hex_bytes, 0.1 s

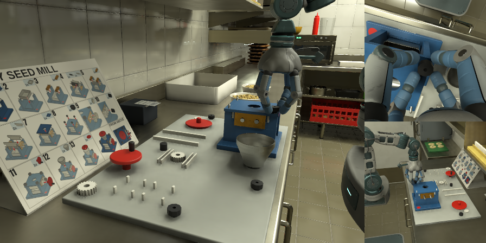R 259 196 777, 0 100 -1, -79 0 -61, 32, tips 0 -26 157, 26 0 157, 0 26 158, -26 0 157. Base. Camera 1199, 0 30 95, 100 -1 0

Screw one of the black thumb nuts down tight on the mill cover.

800800800800801530CBE800800800800800800800800800800800800800800800
